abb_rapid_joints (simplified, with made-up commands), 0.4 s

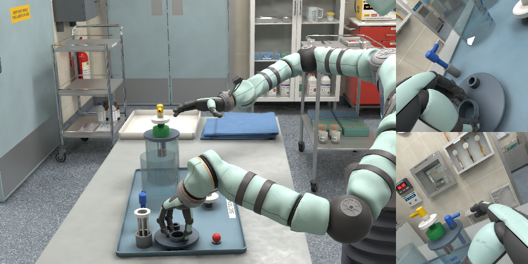R joints 83 59 -84 94 -35 -10 -148, 622 -49 180, 10 96 -24, 99 -11 0, 81, tips 13 -31 89, 18 110 90, 3 110 91. L joints 31 57 -7 89 89 -81 13, 553 391 31, 0 0 -100, -92 39 0, 30, tips 13 -17 105, 18 -59 105, 3 -60 105. Torso joints 234. Base. Camera 222 1432 620, 25 -92 -30, -97 -25 -2
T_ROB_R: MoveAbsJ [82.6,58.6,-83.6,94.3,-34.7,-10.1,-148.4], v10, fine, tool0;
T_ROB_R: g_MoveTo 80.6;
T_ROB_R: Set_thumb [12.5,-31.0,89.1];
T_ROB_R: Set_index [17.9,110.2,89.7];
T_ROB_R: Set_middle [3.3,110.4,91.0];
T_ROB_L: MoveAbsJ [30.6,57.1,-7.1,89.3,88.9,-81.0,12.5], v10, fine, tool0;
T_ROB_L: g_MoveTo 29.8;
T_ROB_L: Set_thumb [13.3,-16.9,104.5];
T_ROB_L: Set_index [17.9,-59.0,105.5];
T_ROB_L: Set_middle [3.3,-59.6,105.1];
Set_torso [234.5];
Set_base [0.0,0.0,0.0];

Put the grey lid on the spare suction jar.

T_ROB_R: MoveAbsJ [82.3,58.5,-83.4,94.3,-34.8,-10.1,-148.4], v10, fine, tool0;
T_ROB_R: Set_thumb [12.7,-31.2,88.9];
T_ROB_R: Set_index [17.9,110.2,89.6];
T_ROB_L: MoveAbsJ [31.4,58.5,-6.6,90.8,90.7,-83.3,14.9], v50, fine, tool0;
T_ROB_L: g_MoveTo 14.2;
T_ROB_L: Set_thumb [14.3,-33.2,100.5];
T_ROB_L: Set_index [17.0,-46.8,102.4];
T_ROB_L: Set_middle [3.3,-53.4,103.1];
Set_torso [235.3];
Set_base [0.0,-0.1,0.0];
